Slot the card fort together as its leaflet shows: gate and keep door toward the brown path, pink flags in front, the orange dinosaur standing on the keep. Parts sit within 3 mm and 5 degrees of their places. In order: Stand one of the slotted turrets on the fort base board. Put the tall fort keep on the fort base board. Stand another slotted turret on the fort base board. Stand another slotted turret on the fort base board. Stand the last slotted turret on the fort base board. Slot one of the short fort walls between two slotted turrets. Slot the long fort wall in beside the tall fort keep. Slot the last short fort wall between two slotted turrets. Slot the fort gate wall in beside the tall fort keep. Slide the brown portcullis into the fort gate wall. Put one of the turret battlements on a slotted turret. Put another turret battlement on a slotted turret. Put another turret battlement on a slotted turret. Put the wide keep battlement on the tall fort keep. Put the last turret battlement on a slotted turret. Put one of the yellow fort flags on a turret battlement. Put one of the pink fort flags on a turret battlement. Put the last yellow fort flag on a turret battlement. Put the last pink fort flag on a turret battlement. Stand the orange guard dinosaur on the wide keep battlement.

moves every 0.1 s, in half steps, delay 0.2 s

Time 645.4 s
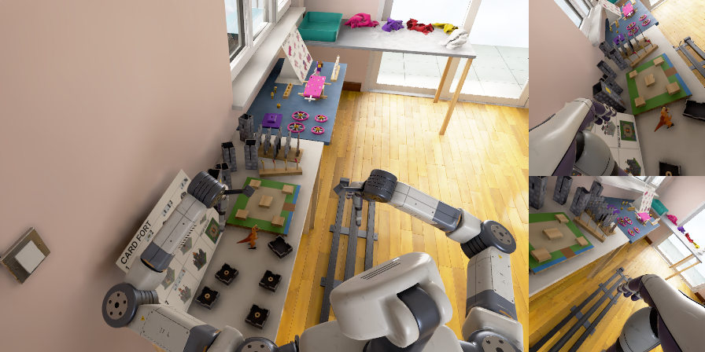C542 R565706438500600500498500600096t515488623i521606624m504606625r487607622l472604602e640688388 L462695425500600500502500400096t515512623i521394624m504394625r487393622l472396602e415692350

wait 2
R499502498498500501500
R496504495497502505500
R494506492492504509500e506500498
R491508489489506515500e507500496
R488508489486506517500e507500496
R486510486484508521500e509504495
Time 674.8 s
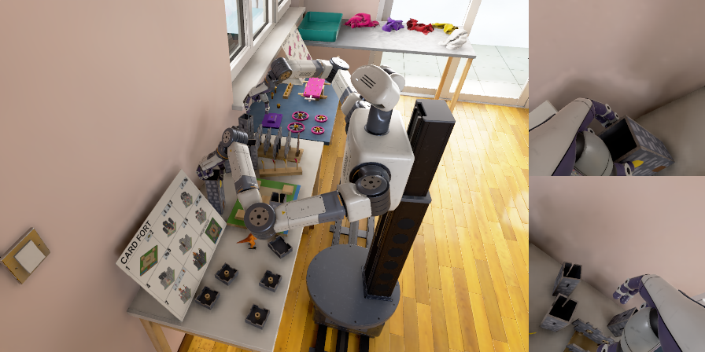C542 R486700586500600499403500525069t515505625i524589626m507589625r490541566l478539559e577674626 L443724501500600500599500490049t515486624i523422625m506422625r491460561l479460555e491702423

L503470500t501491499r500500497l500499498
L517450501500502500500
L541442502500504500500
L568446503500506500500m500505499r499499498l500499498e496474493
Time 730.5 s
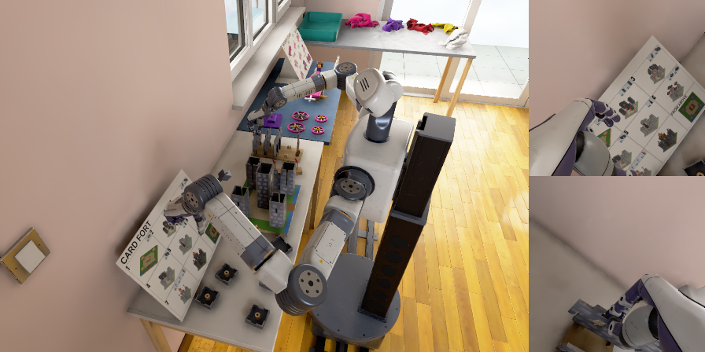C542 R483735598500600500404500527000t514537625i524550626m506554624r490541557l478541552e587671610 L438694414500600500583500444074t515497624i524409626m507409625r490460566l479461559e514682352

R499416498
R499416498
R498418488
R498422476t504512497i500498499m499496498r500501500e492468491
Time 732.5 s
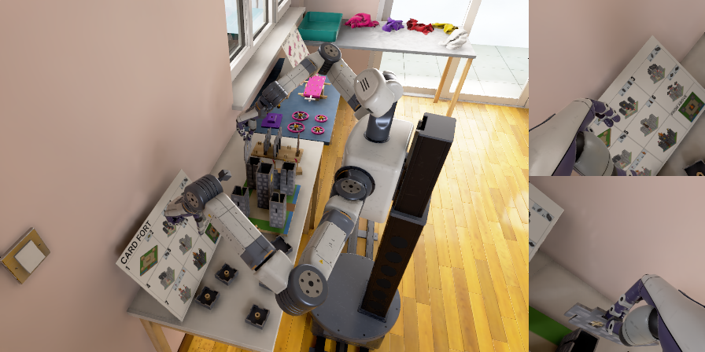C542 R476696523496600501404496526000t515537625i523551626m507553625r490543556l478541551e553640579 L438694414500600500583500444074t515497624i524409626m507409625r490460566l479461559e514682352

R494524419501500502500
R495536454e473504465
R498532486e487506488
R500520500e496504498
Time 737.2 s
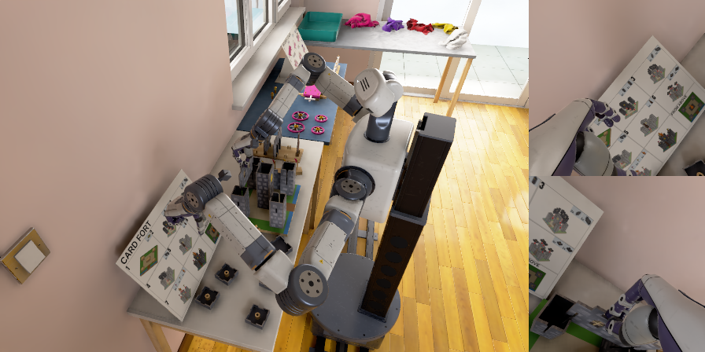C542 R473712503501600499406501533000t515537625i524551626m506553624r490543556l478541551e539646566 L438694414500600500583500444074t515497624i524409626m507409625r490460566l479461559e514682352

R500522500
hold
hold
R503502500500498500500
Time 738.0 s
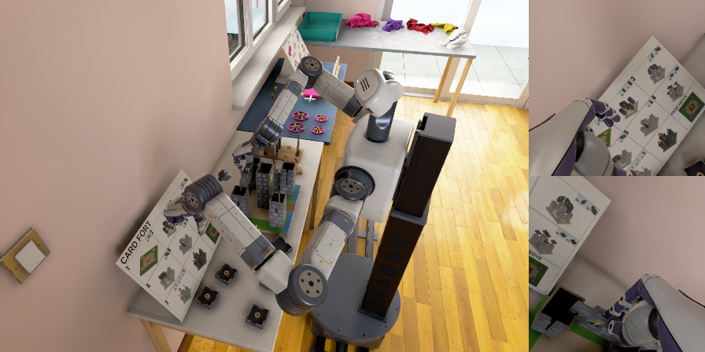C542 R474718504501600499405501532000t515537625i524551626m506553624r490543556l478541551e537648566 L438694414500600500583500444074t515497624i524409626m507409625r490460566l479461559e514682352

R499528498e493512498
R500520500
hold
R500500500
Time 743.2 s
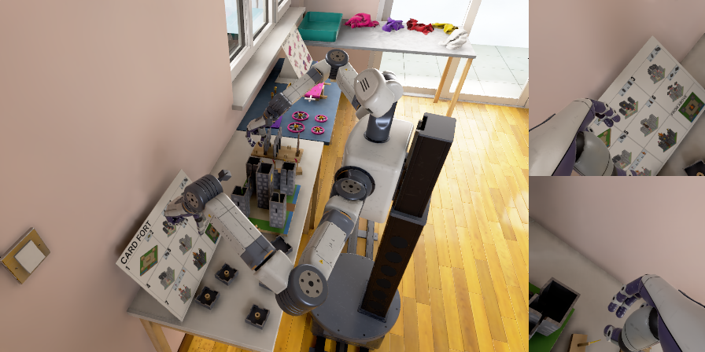C542 R487723559502600499404502529018t515530625i524563626m506563625r490540566l479539559e577657604 L438694414500600500583500444074t515497624i524409626m507409625r490460566l479461559e514682352

R528508616501498502500e581530528
R526510611e571530521
R526514601501498502500e561530516
R517524569e540522510
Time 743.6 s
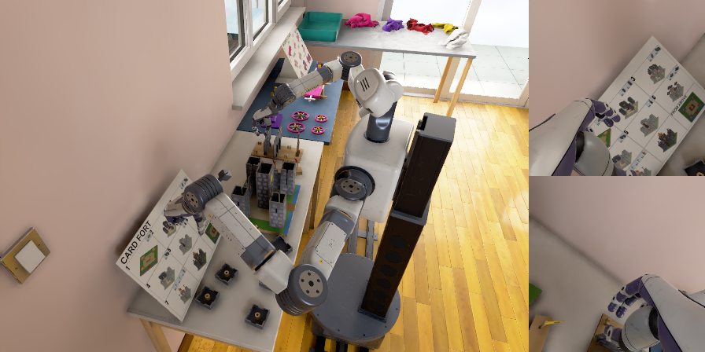C542 R492724582501600500404501528018t515530625i524563626m506563625r490540566l479539559e593663609 L438694414500600500583500444074t515497624i524409626m507409625r490460566l479461559e514682352

R510532539
R503526513
hold
hold
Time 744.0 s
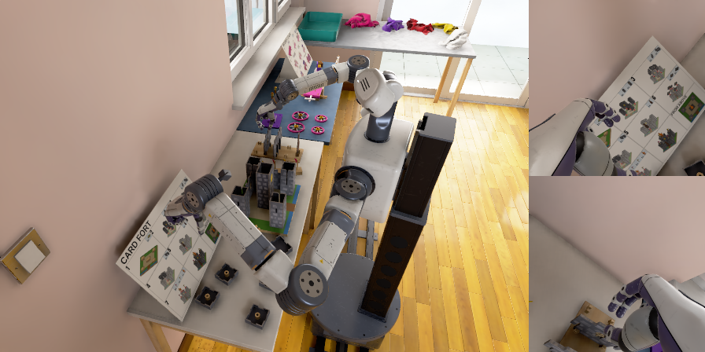C542 R495729595500600500404500527018t515530625i524563626m506563625r490540566l479539559e598666611 L438694414500600500583500444074t515497624i524409626m507409625r490460566l479461559e514682352

hold
R500514500
R500530500
R500544500
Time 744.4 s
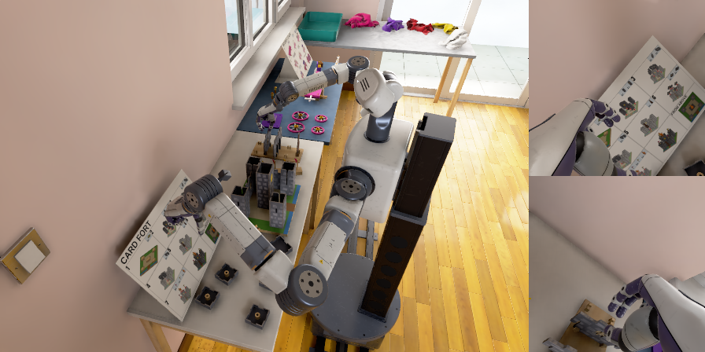C542 R495730595500600500404500527018t515530625i524563626m506563625r490540566l479539559e598667611 L438694414500600500583500444074t515497624i524409626m507409625r490460566l479461559e514682352

R500544500t500506500i500495500m500495500
R500538500500502500500
R502530499t500506500i500494500m500495500
R500518500t500506500i500494500m500495500
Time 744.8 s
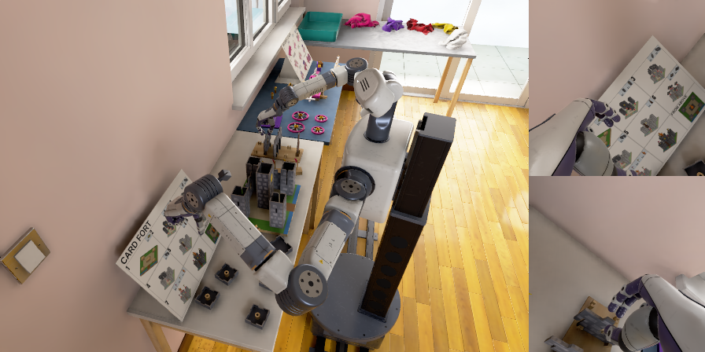C542 R495738595500600500404500527013t515533625i524561626m506560625r490540566l479539559e596670611 L438694414500600500583500444074t515497624i524409626m507409625r490460566l479461559e514682352

R500512500t500505500i500494500m500495500
Rt500506500i500494500m500495500
Rt500505498i499498499m500499499
R500502500t501509496i499497498m500498498r500501498l500500499
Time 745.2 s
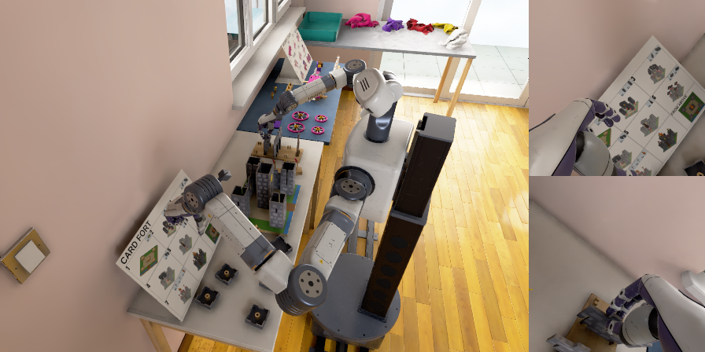C542 R495741595500600500404500528002t515538625i524555626m506555626r490540566l479539559e596671611 L438694414500600500583500444074t515497624i524409626m507409625r490460566l479461559e514682352

R500504500t501513495i499495497m500496497r500500497l500500497
Rr500500497l501500497
Rt501511497r500500497
Rr500500497l501501498
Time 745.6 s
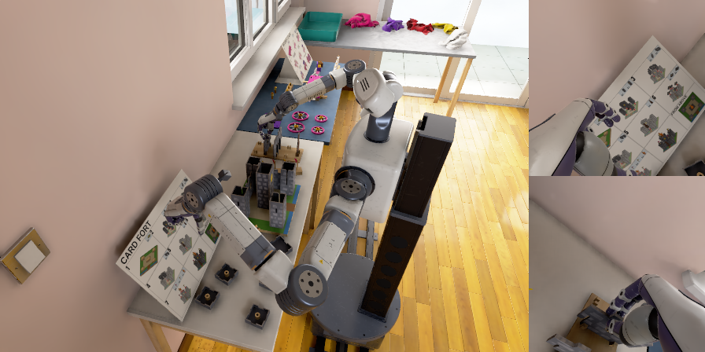C542 R495742595500600500404500528000t515540624i524554626m506555625r490540564l479539557e596671611 L438694414500600500583500444074t515497624i524409626m507409625r490460566l479461559e514682352

Rr500500497l500500498
hold
Ri498494498r500500497l500500498
hold
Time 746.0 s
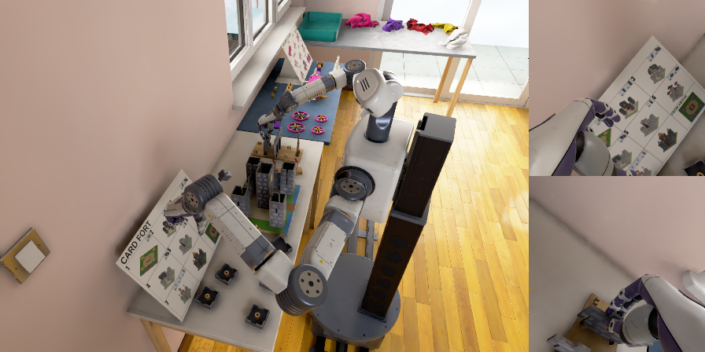C542 R495742595500600500404500528000t515540625i525554626m506555625r490540560l479539555e596671611 L438694414500600500583500444074t515497624i524409626m507409625r490460566l479461559e514682352

R500490500e502490499
R500468500r500501498l500501498e506482498
R500444497e510476497
R500426494500498500500
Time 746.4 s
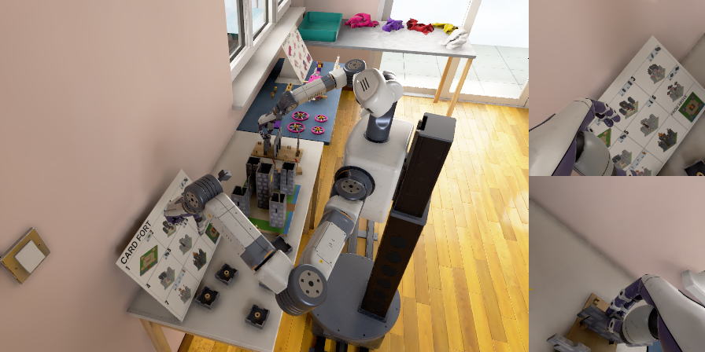C542 R495739595500600500404500528000t515540625i524555626m507555625r491540558l479540552e596669611 L438694414500600500583500444074t515497624i524409626m507409625r490460566l479461559e514682352

R500418484500494500500r499502499l500501499
R498418470500488500500
R497424444500478500500
R498434418499466498500e488470492
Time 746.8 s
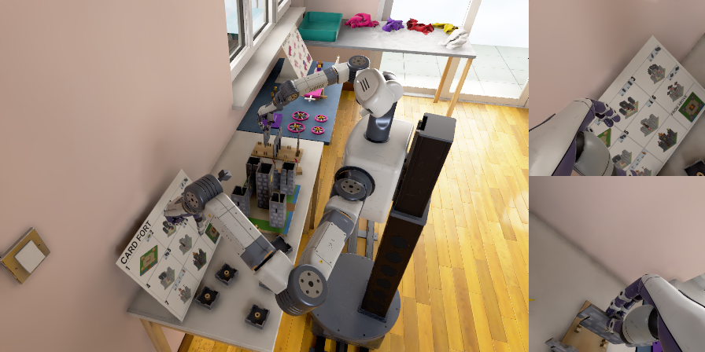C542 R495724592500600500403500524000t515540625i524555626m507555625r490542556l478541551e598665610 L438694414500600500583500444074t515497624i524409626m507409625r490460566l479461559e514682352

R497444398499460498500e481466490
R496448388498456501500
R497450385498456501500
R496450388497456500500
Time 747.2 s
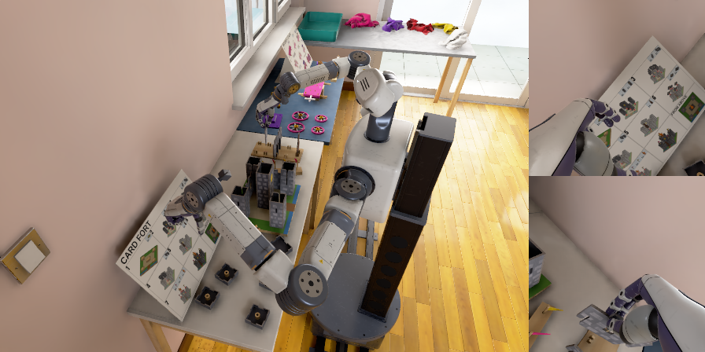C542 R495713574500600500400500499000t515540625i524555626m507555625r490542556l478541551e595659609 L438694414500600500583500444074t515497624i524409626m507409625r490460566l479461559e514682352

R496450388497454500500e457472484
R498452386498454501500e453470479
R498450386498456501500e449474477
R496452388498456501500e444478474
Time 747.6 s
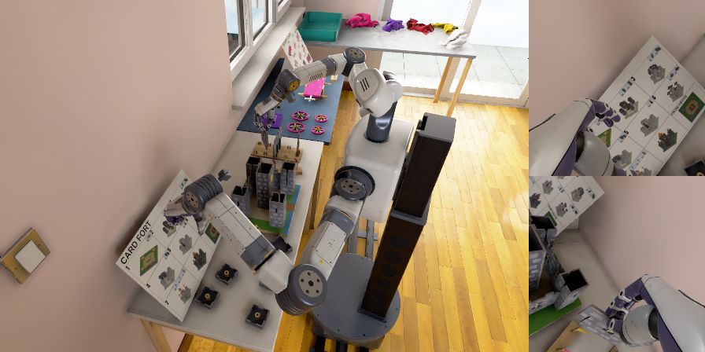C542 R494703551500600499405500469000t515540625i524555626m507555625r490542556l478541551e587654605 L438694414500600500583500444074t515497624i524409626m507409625r490460566l479461559e514682352

R496450388496454501500e438478471
R496452388496454501500t502511496r500501500
R496450388498456501500
R496452388498456501500
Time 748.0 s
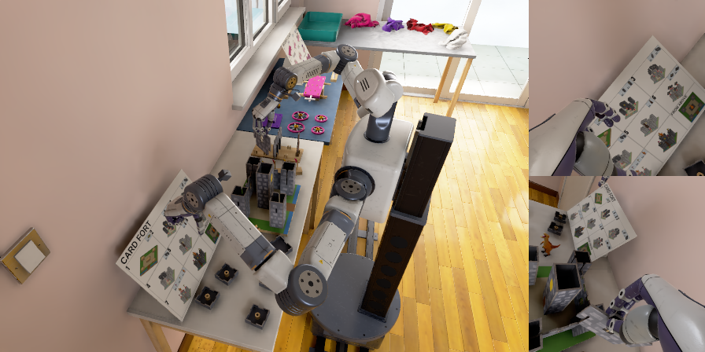C542 R494693529500600498419498442000t515540625i524555626m507555625r490543556l478541551e575649600 L438694414500600500583500444074t515497624i524409626m507409625r490460566l479461559e514682352

R498452386498456501500e429484450
R498452389498456501500e429484445
R496450388498456501500e427484436
R498450386497456503500e425490430
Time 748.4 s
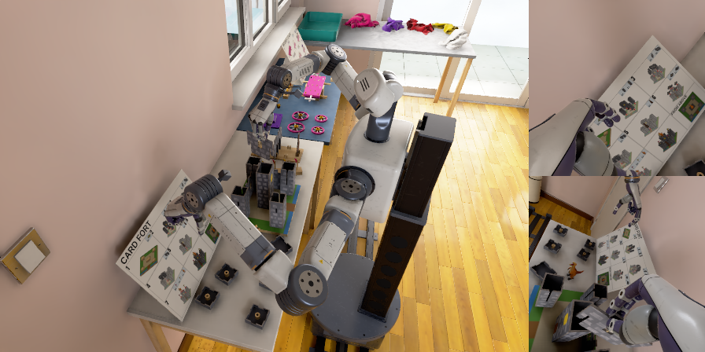C542 R494684507499600497440498420000t515540625i524555626m507555625r490543556l478541551e561646590 L438694414500600500583500444074t515497624i524409626m507409625r490460566l479461559e514682352

R498466389497456503500e425498427
R498490396498460501500
R498526418498468501500
R497564453498482501500
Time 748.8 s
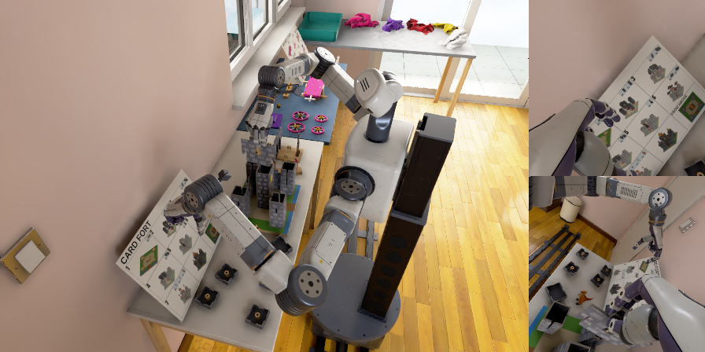C542 R493677486499600496465496406000t515540625i524555626m507555625r490543556l478541551e546645576 L438694414500600500583500444074t515497624i524409626m507409625r490460566l479461559e514682352

R497590484e481538503
R500598500e490538513
R501590502500500500500e493534514
R501570502e493528511
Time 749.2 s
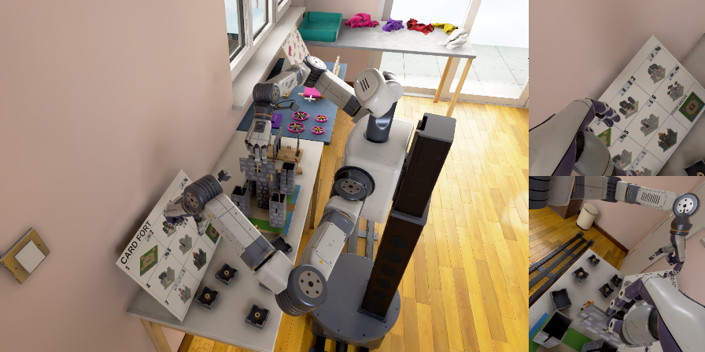C542 R493692479499600496473496404000t515540625i524555626m507555625r490543556l478541551e541652574 L438694414500600500583500444074t515497624i524409626m507409625r490460566l479461559e514682352

R500544500
R500520500
hold
hold
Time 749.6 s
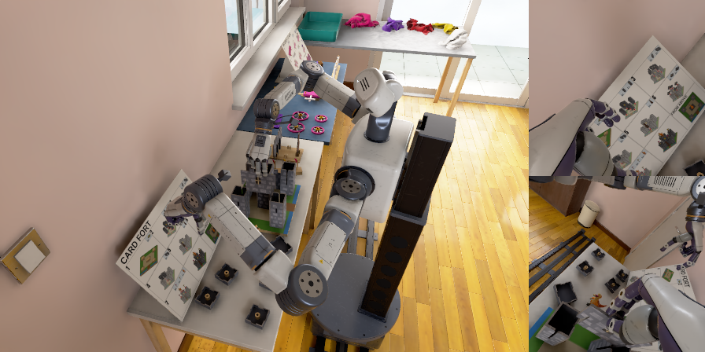C542 R493702479499600496473496404000t515540625i524555626m507555625r490543556l478541551e540656575 L438694414500600500583500444074t515497624i524409626m507409625r490460566l479461559e514681352

hold
R500506500501500502500
R500512500504502502500
R500516500
R500514500
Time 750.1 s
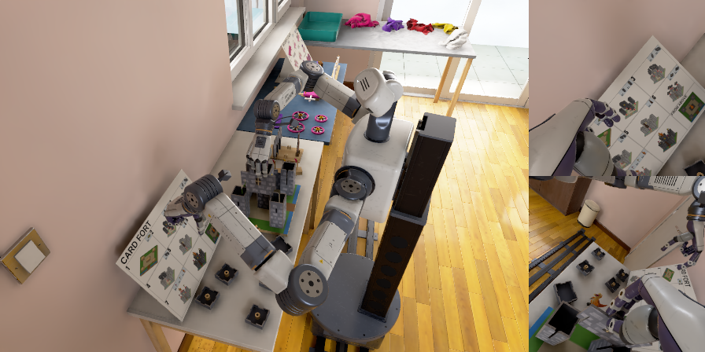C542 R493703479498600497473497404000t515540625i524555626m507555625r490543556l478541551e539656575 L438694414500600500583500444074t515497624i524409626m507409625r490460566l479461559e514682352

R500514500
R500516500
R500524500
R500532500
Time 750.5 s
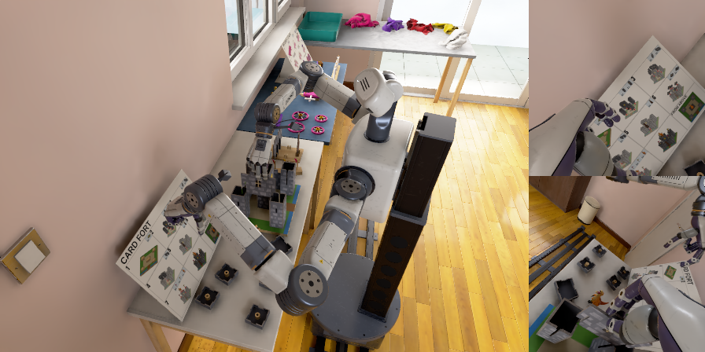C542 R493706479498600498472497404000t515540625i524555626m507555625r490543556l478541551e539657575 L438694414500600500583500444074t515497624i524409626m507409625r490460566l479461559e514682352

R500540500
R500544500e496510498
R500540500e497510500
R500534500
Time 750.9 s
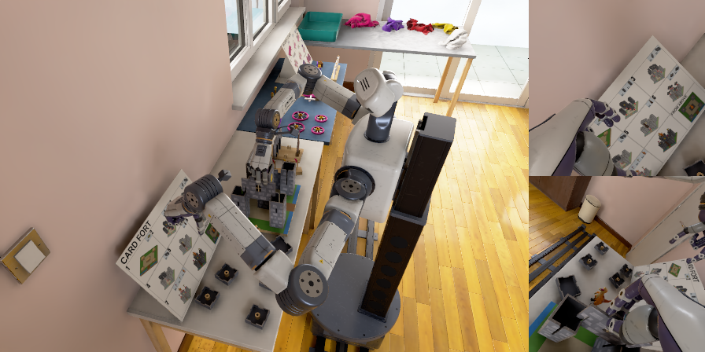C542 R493713479498600498473497404000t515540625i524555626m507555625r490543556l478541551e538660575 L438694414500600500583500444074t515497624i524409626m507409625r490460566l479461559e514682352

R500522500
hold
hold
hold
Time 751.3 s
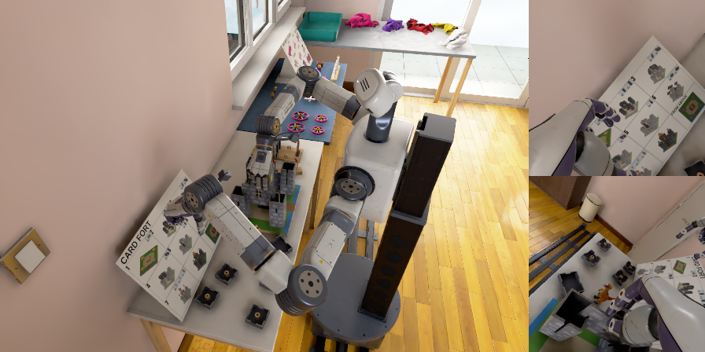C542 R493718479498600498473497404000t515540625i524555626m507555625r490543556l478541551e538662575 L438694414500600500583500444074t515497624i524409626m507409625r490460566l479461559e514682352

R500508500
R500516500
R500526500
R500528500
R500534500
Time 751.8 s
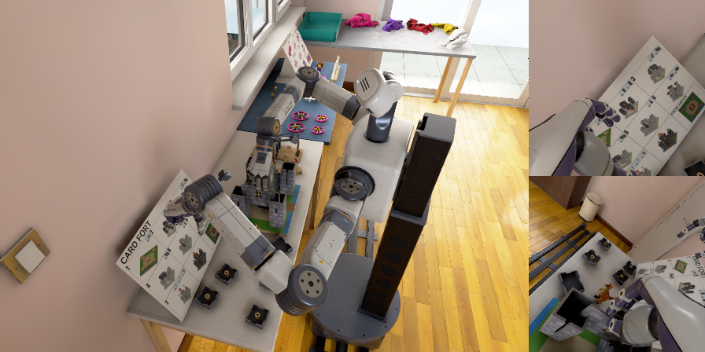C542 R493720479498600498473497404000t515540625i524555626m507555625r490543556l478541551e537663575 L438694414500600500583500444074t515497624i524409626m507409625r490460566l479461559e514682352

R500536500503500500500
R499540498507500499500e490500485
R499544498512500498500
R499548498509500498500
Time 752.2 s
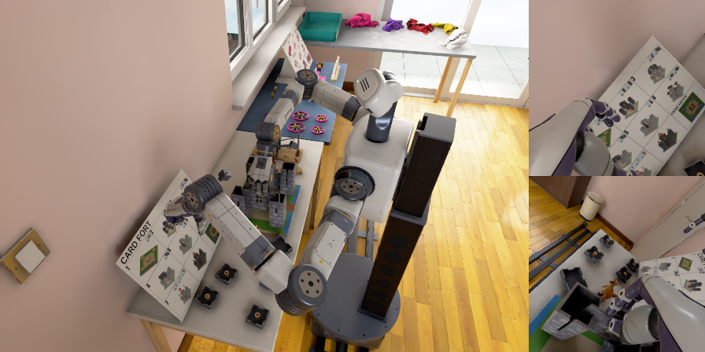C542 R493726479498600499473498404000t515540625i524555626m507555625r490543556l478541551e536665574 L438694414500600500583500444074t515497624i524409626m507409625r490460566l479461559e514682352

R500548500506500498500
R500538500
R500528500
R500518500
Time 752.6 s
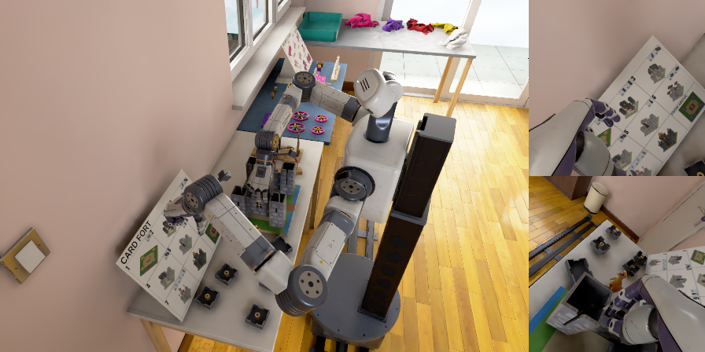C542 R493735479500600504473504404000t515540625i524555626m507555625r490543556l478541551e534667572 L438694414500600500583500444074t515497624i524409626m507409625r490460566l479461559e514682352

R500514500
R500508500
hold
hold
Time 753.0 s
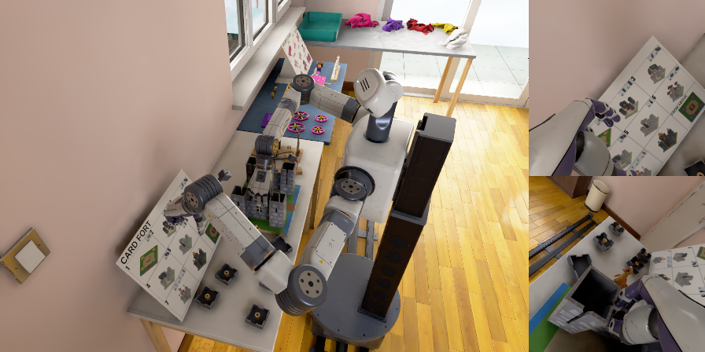C542 R493739479500600504473504404000t515540625i524555626m507555625r490543556l478541551e533669571 L438694414500600500583500444074t515497624i524409626m507409625r490460566l479461559e514682352

Rt501505498i499497499m500498499
Rt500499500i500499500m500499500
Rt500498500i500502500m500502500
Rt500496500i500504500m500505500
Rt500492500i500508500m500509500r500499502l500499501
Rt500493500m500506500r500500504l501498505
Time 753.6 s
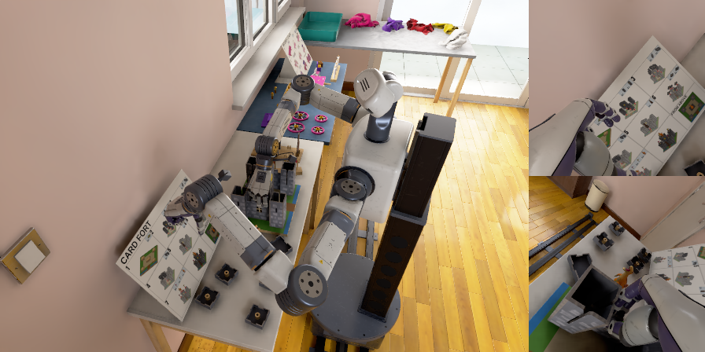C542 R493739479500600504473504404005t515537625i524557626m507557625r490543556l478541551e533669571 L438694414500600500583500444074t515497624i524409626m507409625r490460566l479461559e514682352

Rt500496500i500504500m500502500r500499505
Ri500501500r500499503
Rr500497504l500500502
hold
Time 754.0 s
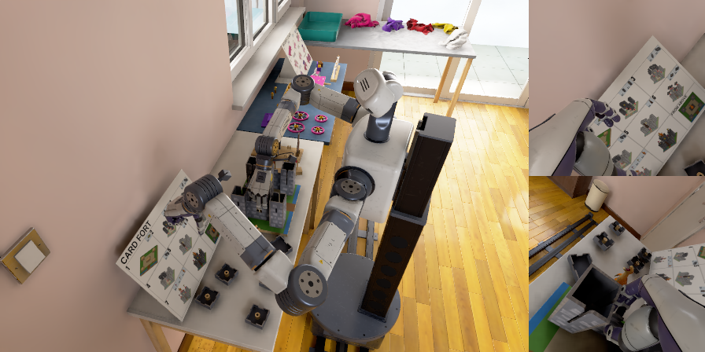C542 R493739479500600504473504404017t515531625i524563626m507563625r490542561l479539555e533669571 L438694414500600500583500444074t515497624i524409626m507409625r490460566l479461559e514682352

Rr500499503l500500502
Rr500500502
Rl500500502
Rr500500501
Rl501500502
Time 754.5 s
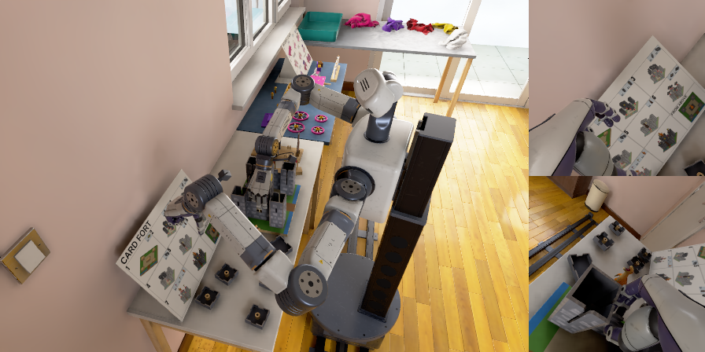C542 R493739479500600504473504404017t515531625i524563626m507562625r490540565l478539559e533669571 L438694414500600500583500444074t515497624i524409626m507409625r490460566l479461559e514682352

R500496500
R500478500
R500456500e507474502
R500430500e511464504
R502412499e514458504
R500402500e514456501
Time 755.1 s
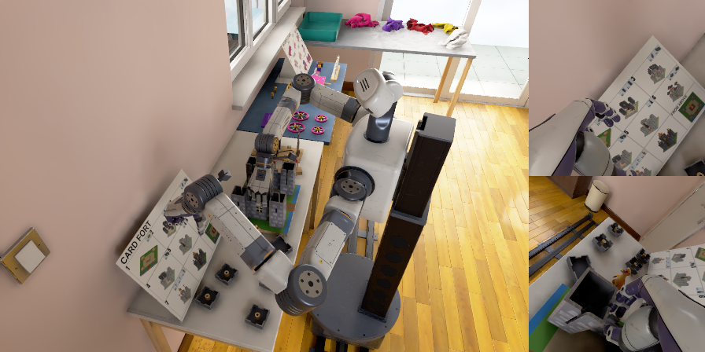C542 R493734479500600504472504404017t515531625i524563626m507562625r490540566l479539560e534665572 L438694414500600500583500444074t515497624i524409626m507409625r490460566l479461559e514682352

R500402500e514456498
R500402500e514458498
R502404506500502500500m500501500e517462501
R503416529500512500500e532458520
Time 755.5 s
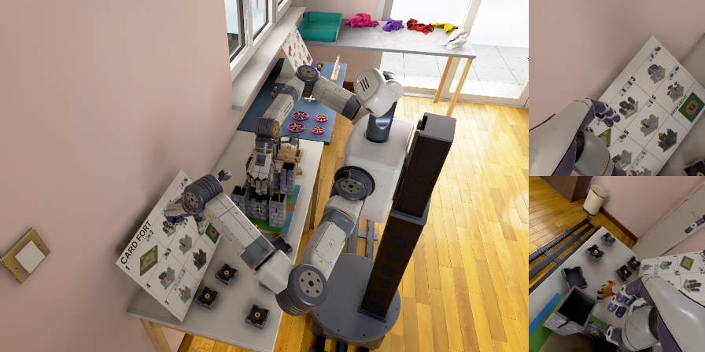C542 R493715479500600504473504404017t515531625i524563626m507562625r490540566l479539560e537657572 L438694414500600500583500444074t515497624i524409626m507409625r490460566l479461559e514682352

R507438557500524500500e551462541
R511476587498534501500e569468562
R515510608498542501500e579484574
R516530615498546501500e586492576
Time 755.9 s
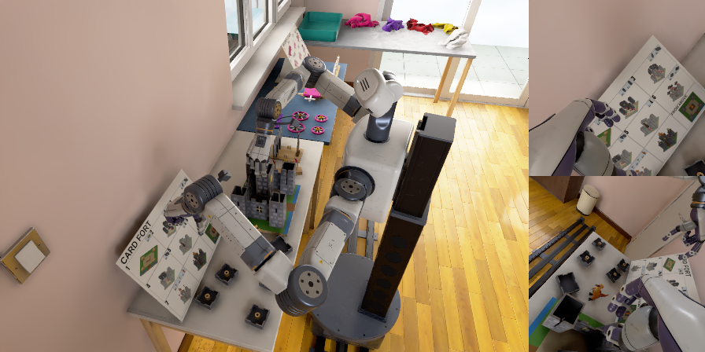C542 R494700486500600504463504407018t515531625i524563626m507563625r490540566l479539560e546649579 L438694414500600500583500444074t515497624i524409626m507409625r490460566l479461559e514682352

R516534615498546501500e585498569
R516534615500546500500e587500562
R516534615500546500500e586504555
R516534618500546500500e587508550
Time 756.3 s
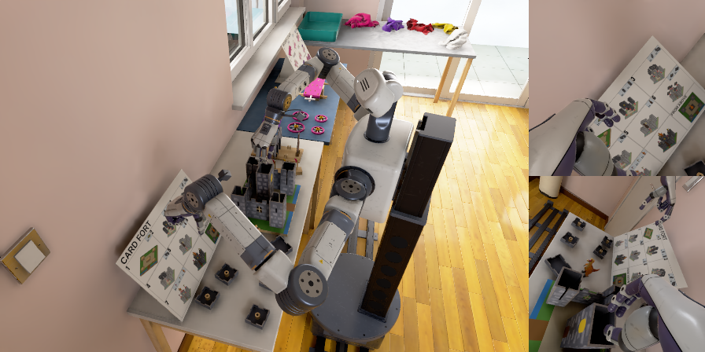C542 R497705508500600503436502423018t515531625i524563626m507563625r490540566l479539560e563648593 L438694414500600500583500444074t515497624i524409626m507409625r490460566l479461559e514682352

R515534616500546503500
R515534616500548503500
R516534615500546500500
R516534615500546500500e574524529
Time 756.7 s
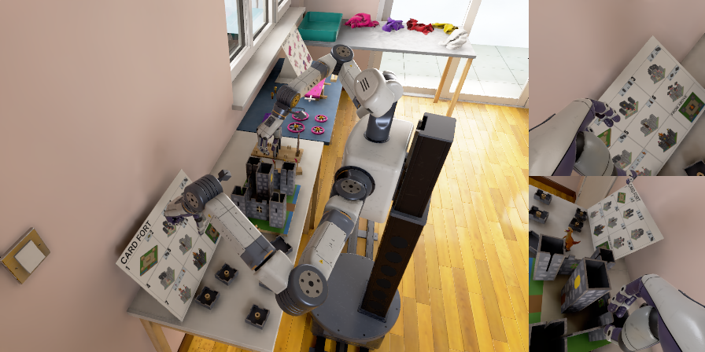C542 R500712531499600502416500446018t515531625i524563626m507563625r490540566l479539560e580652603 L438694414500600500583500444074t515497624i524409626m507409625r490460566l479461559e514682352

R515534613500546500500
R516534615500546500500
R516534615500546500500
R516534615500546500500e559532513
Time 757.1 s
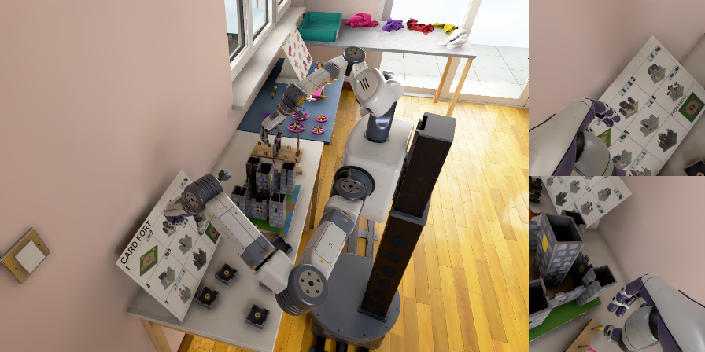C542 R503719554500600501403500476018t515531625i524563626m507563625r490540566l479539560e594657608 L438694414500600500583500444074t515497624i524409626m507409625r490460566l479461559e514682352

R515534613500546500500e553528510
R514530609500544500500e549526508
R515530600500542500500e538534507
R511524580500532500500e529534507
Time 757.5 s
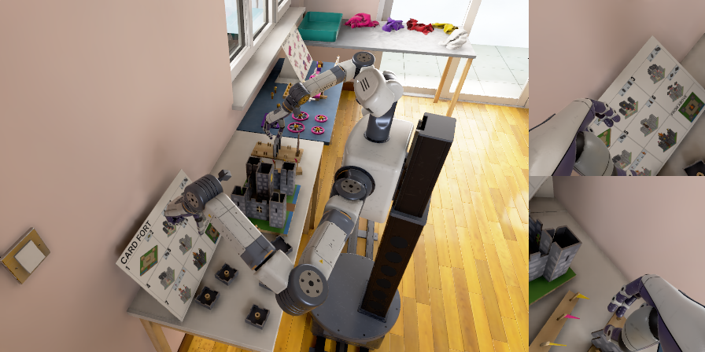C542 R506725576500600500400500507018t515531625i524563626m507563625r490540566l479539560e605664611 L438694414500600500583500444074t515497624i524409626m507409625r490460566l479461559e514682352

R508518556500522500500e517530504
R503508529502512499500e507512502
hold
hold
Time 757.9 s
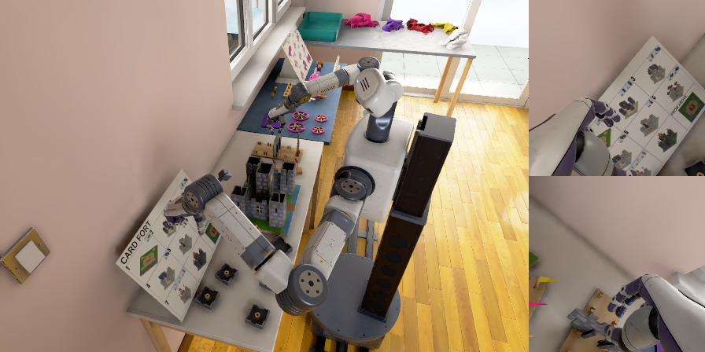C542 R508730591500600499404500526018t515531625i524563626m507563625r490540566l479539560e610669611 L438694414500600500583500444074t515497624i524409626m507409625r490460566l479461559e514682352

hold
R500500500
R500508500
R500522500
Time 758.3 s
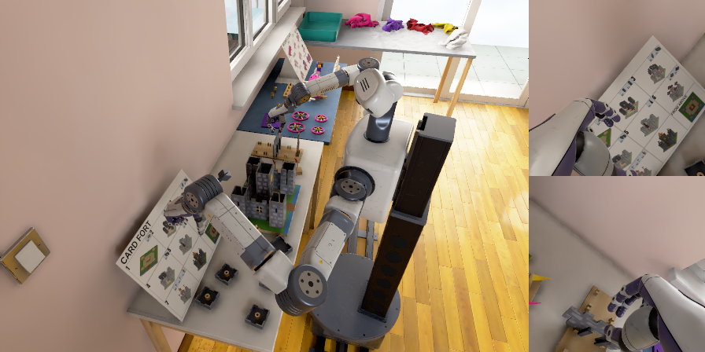C542 R508730591500600500404500528018t515531625i524563626m507563625r490540566l479539560e609669611 L438694414500600500583500444074t515497624i524409626m507409625r490460566l479461559e514682352

R500536500
R500542500
R500542500t500506500i500493500m500495500
R500536500
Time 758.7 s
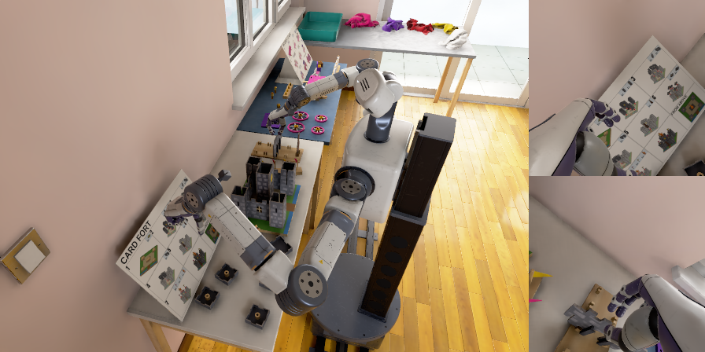C542 R508736591500600500404500527018t515531625i524563626m507563625r490540566l479539560e608671612 L438694414500600500583500444074t515497624i524409626m507409625r490460566l479461559e514682352

R500526500t500506500i500493499m500495500
R500516500t500505500i500493499m500495500
R500508500t500505500i500494500m500495500
Rt500501500i499500500m500495500
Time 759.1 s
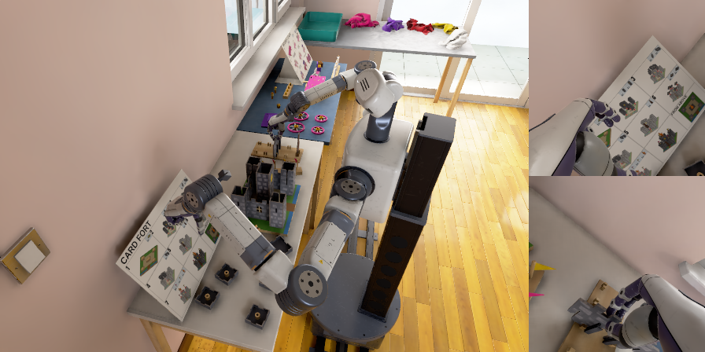C542 R508741591500600500404500528004t515537625i524555626m507557625r490540566l479539560e607673612 L438694414500600500583500444074t515497624i524409626m507409625r490460566l479461559e514682352

Rt500504499i499497499m500499500
R500502500t500509497i498494497m499498498r500501499l500500499
Rt501514496i499495498m499497498r500500497l500500497
Rt501515495i499496498
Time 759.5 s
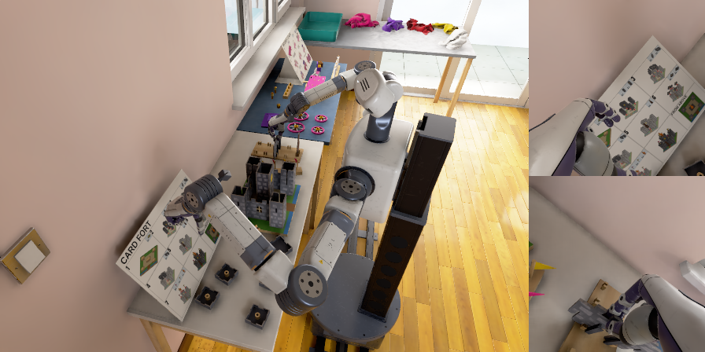C542 R508741591500600500404500528001t515537625i524552626m506554625r490540566l479539560e607673612 L438694414500600500583500444074t515497624i524409626m507409625r490460566l479461559e514682352

Rt502514496i499496498r500500497l501500497
Ri499496498r500500497
Ri499496498r500500497l501501498
Ri499496498r500500497l500500498
